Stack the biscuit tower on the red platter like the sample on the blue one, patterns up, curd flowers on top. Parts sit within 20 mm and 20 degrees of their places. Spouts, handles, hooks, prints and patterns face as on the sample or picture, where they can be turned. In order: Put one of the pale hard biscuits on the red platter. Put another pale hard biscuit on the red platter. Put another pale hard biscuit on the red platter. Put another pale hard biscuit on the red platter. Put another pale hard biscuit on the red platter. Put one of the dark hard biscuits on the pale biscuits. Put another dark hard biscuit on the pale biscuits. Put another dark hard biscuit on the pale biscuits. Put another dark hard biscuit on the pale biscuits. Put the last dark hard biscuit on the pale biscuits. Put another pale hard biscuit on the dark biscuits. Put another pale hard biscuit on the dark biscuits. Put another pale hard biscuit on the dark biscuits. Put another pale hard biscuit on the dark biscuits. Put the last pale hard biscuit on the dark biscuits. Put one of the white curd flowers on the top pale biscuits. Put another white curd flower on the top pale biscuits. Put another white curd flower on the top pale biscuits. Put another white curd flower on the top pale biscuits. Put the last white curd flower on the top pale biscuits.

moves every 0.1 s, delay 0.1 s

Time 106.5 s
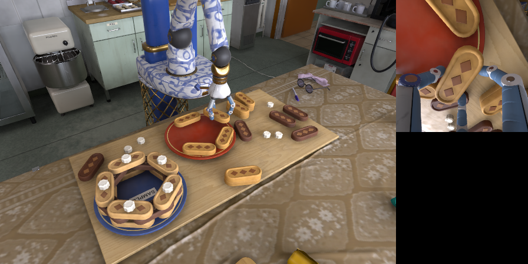C539 R523661483500600500563500577068t500457647i536521647m464521647e501526518

R500518500
R500512500
R500506500
Rm505494499
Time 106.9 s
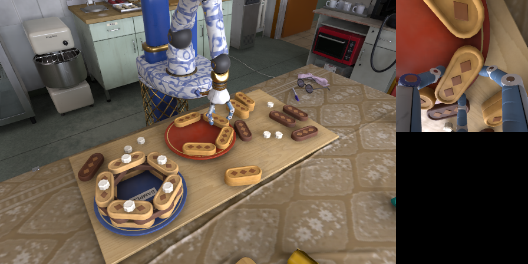C539 R523665483500600500563500577068t500457647i536521647m464521647e504529514

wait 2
Rt500504499i497497499m503497499
Rt500501500i500500501m501500500
Rt500499500i501501500m499501500
R500500500t500499500i502501500m498501500
Rt500498500i502501500
Rt500497500i503501500m497501500
Rt500493500i506503500m493503500
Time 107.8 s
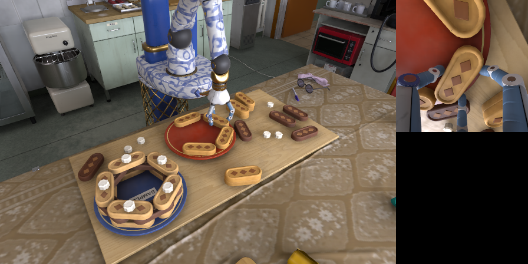C539 R523665483500600500563500577073t500454647i539522647m462522647e504529514

Rt500494500
hold
hold
R501494501500501500500i501501500
